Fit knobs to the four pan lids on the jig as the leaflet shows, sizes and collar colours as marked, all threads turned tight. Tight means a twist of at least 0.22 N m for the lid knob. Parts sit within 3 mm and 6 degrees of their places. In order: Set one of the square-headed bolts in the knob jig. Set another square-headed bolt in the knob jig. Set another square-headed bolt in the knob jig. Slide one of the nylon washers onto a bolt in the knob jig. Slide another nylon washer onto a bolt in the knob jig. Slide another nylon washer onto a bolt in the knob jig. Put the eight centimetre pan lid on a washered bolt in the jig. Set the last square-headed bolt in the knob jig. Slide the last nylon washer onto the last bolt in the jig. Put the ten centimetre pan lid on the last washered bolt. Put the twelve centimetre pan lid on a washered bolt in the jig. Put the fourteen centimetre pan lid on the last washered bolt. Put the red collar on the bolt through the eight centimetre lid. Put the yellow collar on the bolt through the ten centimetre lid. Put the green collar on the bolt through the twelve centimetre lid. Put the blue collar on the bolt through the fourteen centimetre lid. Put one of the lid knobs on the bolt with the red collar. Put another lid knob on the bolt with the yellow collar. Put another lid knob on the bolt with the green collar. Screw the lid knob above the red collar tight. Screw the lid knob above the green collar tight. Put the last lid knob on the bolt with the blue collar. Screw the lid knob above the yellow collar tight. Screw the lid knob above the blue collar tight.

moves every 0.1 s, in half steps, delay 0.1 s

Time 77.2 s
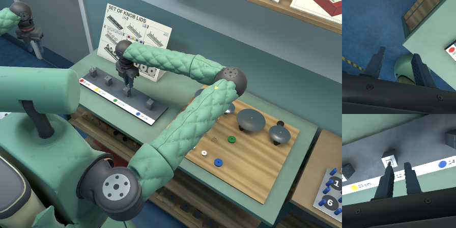C550 R458756510500600500578500437020e561682442 L338738548500600500600500490048e247709463

R570488423500496500500
R573492418
R571494417498498500500
R571496417498496500500e561504421
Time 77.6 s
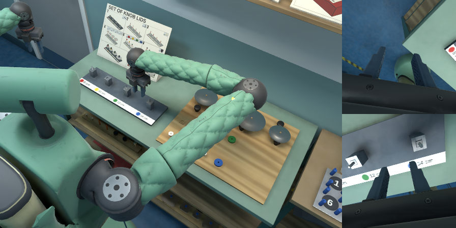C550 R473755494500600501579500439038e575680427 L338738547500600500600500490048e247709463

R571498419e557498416
R573498418500498500500
R573500418500498500500
R573502420
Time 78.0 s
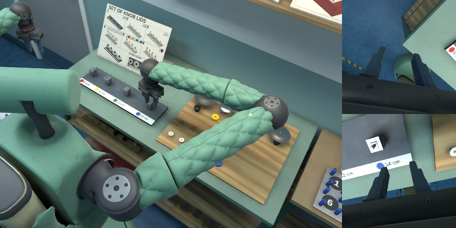C550 R488754477500600501580501441038e589680407 L338738547500600500600500490048e247709463

R573508418498498500500e544510401
R569512421498496500500e540510401
R562518429e533518408
R553528438500498500500e524524422
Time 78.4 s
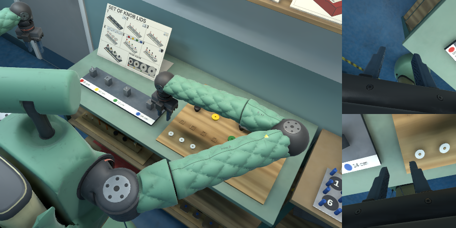C550 R503757460500600500582501442038e599682384 L338738547500600500600500490048e247709463

R538534457500498500500
R522534476
R509532487498498498500
R502528494
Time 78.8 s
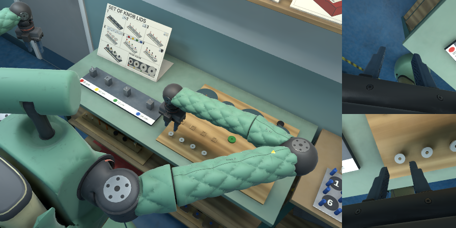C550 R510764453499600500582501443038e603687371 L338738547500600500600500490048e247709463

R500522498500500500500
R500516498
R502510496
R500506496
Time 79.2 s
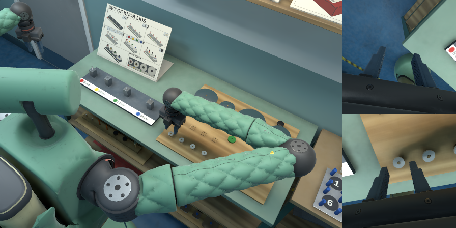C550 R510769452500600500582500443038e604690371 L338738548500600500600500490048e247709463

R500502498
hold
hold
hold
R500504498
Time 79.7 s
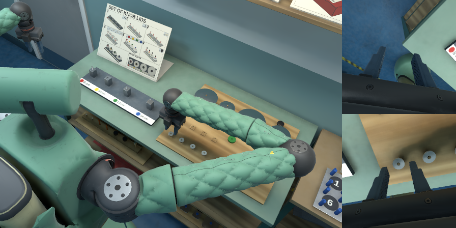C550 R510770452500600500582500443038e604691371 L338738548500600500600500490048e247709463

R498514498
R498522498
R500524498
R502520498
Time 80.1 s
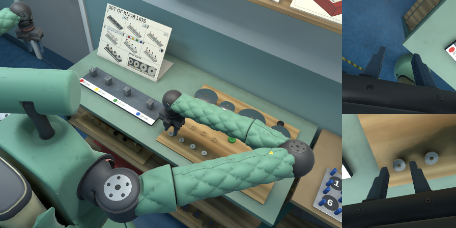C550 R510773453500600500582500443038e604693372 L338738547500600500600500490048e247709463

R500512496
hold
R500498498
R500498498500500500462
